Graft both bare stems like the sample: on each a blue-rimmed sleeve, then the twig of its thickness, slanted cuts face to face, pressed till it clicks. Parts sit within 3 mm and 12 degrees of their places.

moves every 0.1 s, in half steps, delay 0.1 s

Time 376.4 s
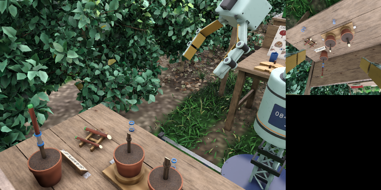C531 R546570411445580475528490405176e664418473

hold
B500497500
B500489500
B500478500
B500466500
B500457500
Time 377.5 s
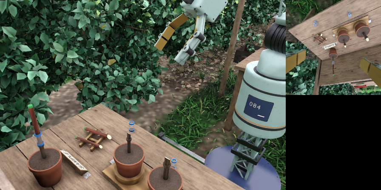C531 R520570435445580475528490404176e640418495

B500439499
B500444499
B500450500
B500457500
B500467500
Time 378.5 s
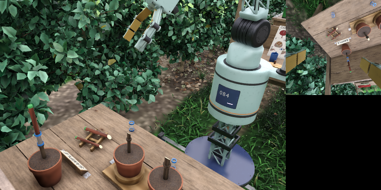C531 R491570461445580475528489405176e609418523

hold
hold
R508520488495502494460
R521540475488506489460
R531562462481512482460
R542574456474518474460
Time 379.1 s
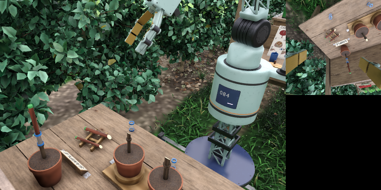C531 R493574459447581474525485404165e607418521

R544580455469522471460
R545580457467524468460
R542572459467526468460
R541570462468526466460
R540566463470526465460
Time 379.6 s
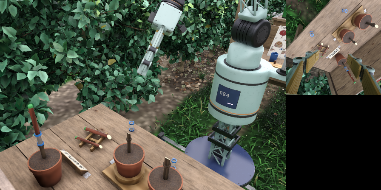C531 R504592447461584462497457410093e593423513

R538560467470528465460
R535558467471528464469
R535558467471528464500
R534556468474528464500
R532556469474530464500
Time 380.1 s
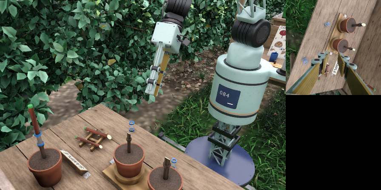C531 R513608438474582449459443429033e577431505

R532554469476530463500
R531556468476528460500
R532556467478528459500
R531556468479528461500
R531558465479528461500
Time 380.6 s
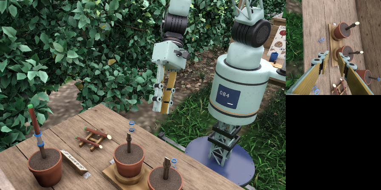C531 R522622429485577438424451457033e560443496

R531562465480528459500
R530568461482528458500
R530570458483526460500
R526574456484524461500
R523572459485520466500
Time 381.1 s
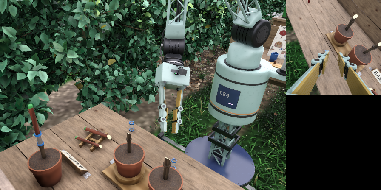C531 R530639419494570429403478487033e541462483

R515562465489516473500
R508550471492512481500
R503534482
R501520489496502495500
R501508494
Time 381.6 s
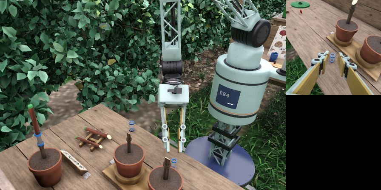C531 R533654410499565424400499501033e529481472

hold
hold
hold
R501512494
R500526487
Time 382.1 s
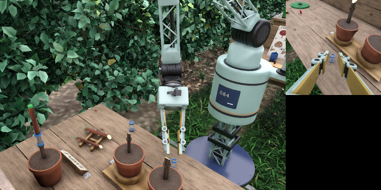C531 R533655410499564423400500501033e528483471

R499536480
R501536479
R502530483
R500522487
R499512493
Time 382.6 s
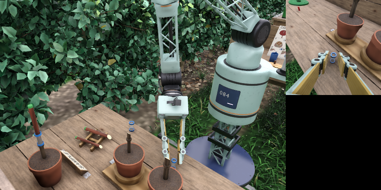C531 R533663405500564423400500501033e525491465

hold
R502502499
R502500499500500500482
hold
hold
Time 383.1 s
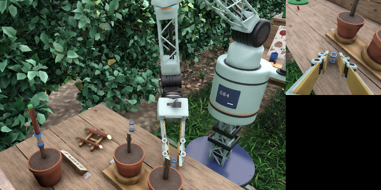C531 R533665404499564423400500501032e525493463

hold
R500498500
R501488502
R501476502500500500495
R500466500
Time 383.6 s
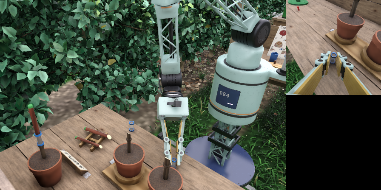C531 R533663404499564423400500501018e526492463

R499462498
R500466500
R500474500500500500500
R499488498
R500496500
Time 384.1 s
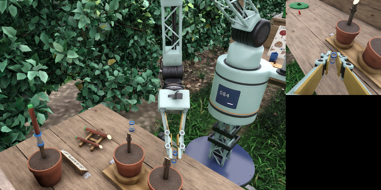C531 R533655404499564423400500501018e531483467

hold
hold
R497478500501502502500
R493452498501506502500
R486424498502510503500
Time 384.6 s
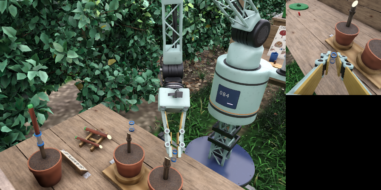C531 R533652404498564423400500502018e532481467

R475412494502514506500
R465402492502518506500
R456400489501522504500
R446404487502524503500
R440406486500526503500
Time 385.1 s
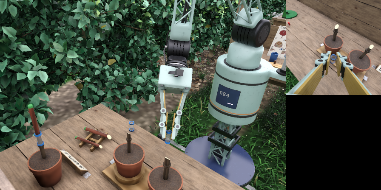C531 R524627402485565426402496517018e551458476

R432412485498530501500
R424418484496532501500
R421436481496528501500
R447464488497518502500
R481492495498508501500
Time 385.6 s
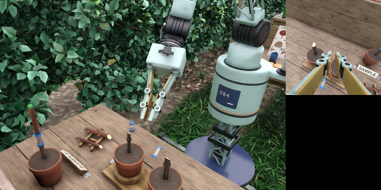C531 R506607398468565431408498540013e567443484

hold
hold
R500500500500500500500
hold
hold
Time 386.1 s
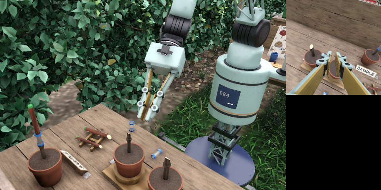C531 R505606398467564431409498541013e568443484

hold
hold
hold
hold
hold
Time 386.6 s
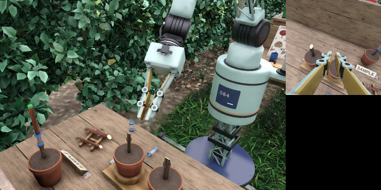C531 R505607398467564431409498541013e568443484

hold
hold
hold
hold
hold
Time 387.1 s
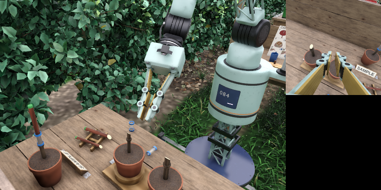C531 R505607398467564431409498541013e568443484

R504520512503500498520
R510542525505502493500
R516564539505506491500
R521580549508510488500
R525590557508516488500
R525592560508520488500
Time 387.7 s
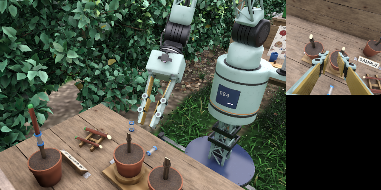C531 R508619406469569435411502545033e562447481

R526594561511524491500
R525594560515524493500
R522590554516522495500
R518580545515518496500
R513566533513514497500
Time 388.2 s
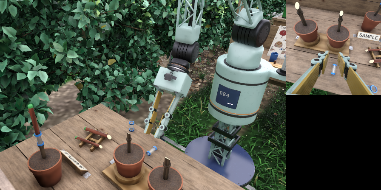C531 R514643421463577448421504562033e552461470

R506552521512510498500
R503536510
R500522503
R499510498
hold
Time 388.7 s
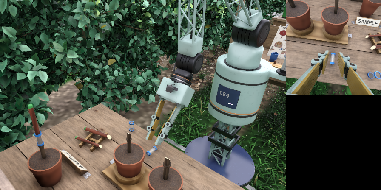C531 R516656426460580456426500567033e547470462

R500500500
hold
R500502500
R499512498
R496524498
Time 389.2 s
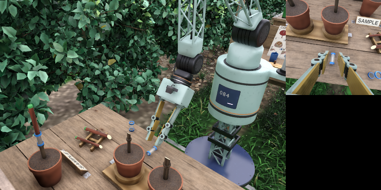C531 R516657426460581456426500567033e547470461

R493534495
R495538494
R496534495
R498526497
R499514498
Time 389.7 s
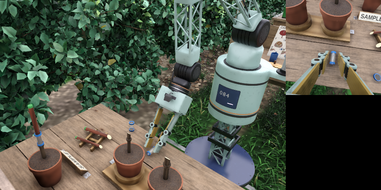C531 R515665425460581456426500567033e542479457

R499506498
hold
hold
R500500500502500499481
hold
R500500500500500500500
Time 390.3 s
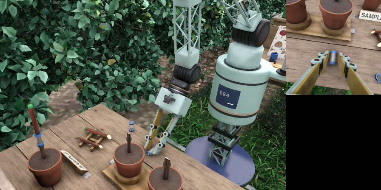C531 R515667425461581456426500567033e541481456

hold
hold
hold
R500494500
R500482500500500500496
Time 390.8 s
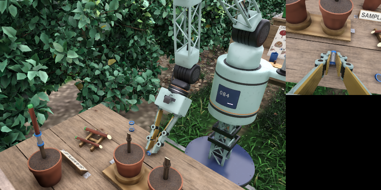C531 R515667425461581456426500567018e541481456

R500470500
R500464500
R500464500
R500468500
R500480500
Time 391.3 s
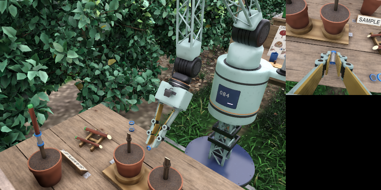C531 R515658425461581456426500567018e546473460

R500492500
hold
hold
hold
R500486500502490506500
R500468500504478512500
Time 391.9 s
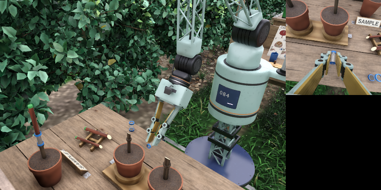C531 R515657425461581456425500567018e547470461

R499454498507468518500
R498452497509460521500
R496452495509456524500
R496452495510454525500
R495456494510452528500
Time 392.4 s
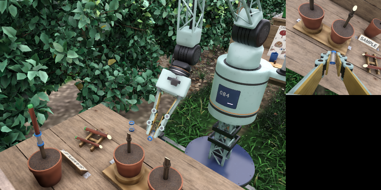C531 R514644424462577450410479537018e551462469

R495458494510452528500
R494462492510454528500
R494464492511454530500
R494464492509456531500
R492464493509456531500
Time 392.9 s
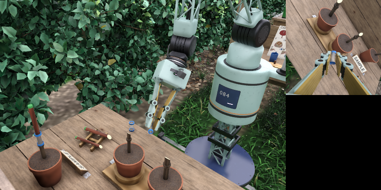C531 R513634422465573442412453493018e553455478

R491466492509456531500
R493468491509456534500
R493468491509456534500
R493468491509456534500
R491472492509458534500
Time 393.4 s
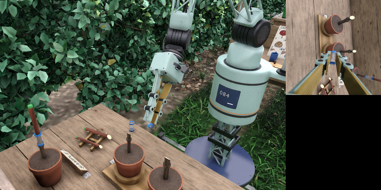C531 R511625420468569435441432457018e554450485

R491472489507458535500
R490472487507458535500
R488472489507458535500
R488472489506460536500
R488472489507460538500
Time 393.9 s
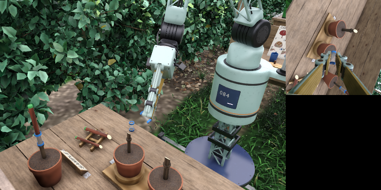C531 R508617417473565429487425436018e555448491

R489474486507460538500
R488476484507460538500
R485476484507462538500
R485476484506462539500
R485476484506462539500
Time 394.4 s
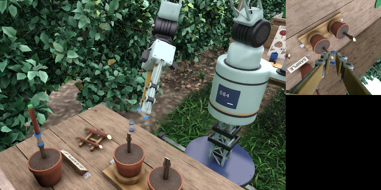C531 R505610413478562425537434435018e556446494

R482478481506462539500
R481480479506462539500
R479480476504462540500
R477484475504464540500
R476490473504464540500
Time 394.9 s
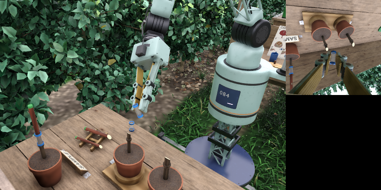C531 R500605408483559421579460453018e555446496

R474498470504462540500
R471506470506464539500
R473514473505468535500
R480520478504474527500
R487526487501484517500
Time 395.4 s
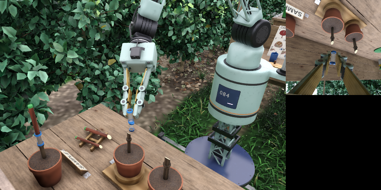C531 R493606400490559420598492482018e550450493

R495528494500492510500
R500522500
R500516500
hold
R500502500
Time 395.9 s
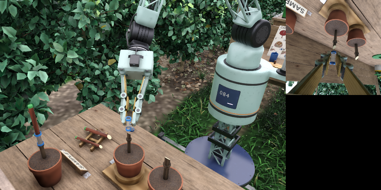C531 R492612399491558419599499488018e544456491

R500500500502498499500
R500500500
hold
hold
R499508498
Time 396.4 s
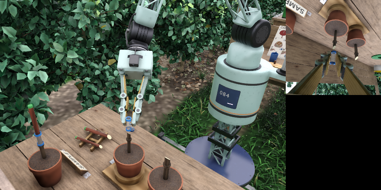C531 R492612399492559420599498489018e544456491

R497514500
R497518500
R501516502
R501514502
R501514502
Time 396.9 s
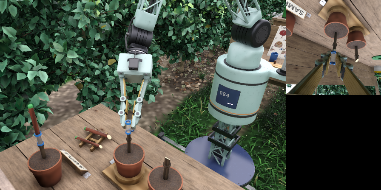C531 R492615399492559419599498489018e542458490

R501514502
R501514502
R500518500
R500522500
R500520500
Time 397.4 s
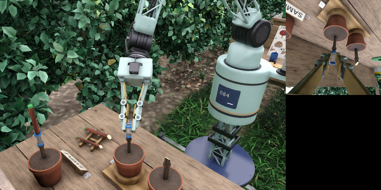C531 R492620399492559419599498489018e540461488

R500510500
R500502500501500502500
hold
hold
R500502500500500500515
